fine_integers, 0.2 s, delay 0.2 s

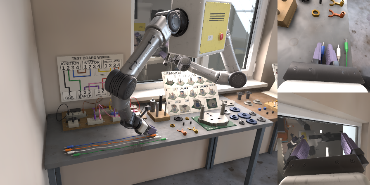R 282 -63 1185, 86 20 48, -52 38 76, 94. L 80 244 782, -36 -76 -54, -90 43 0, 17. Base. Camera -616 1082 1411, 65 -67 -35, -71 -70 3
28242,-6319,118464,4612,10435,11524,9400,7960,24440,78246,11813,-18762,6414,1663,0,0,0

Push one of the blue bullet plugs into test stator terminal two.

28262,-6343,118491,4607,10433,11523,9400,8051,24466,78055,11843,-18823,6414,0,6,-5,2
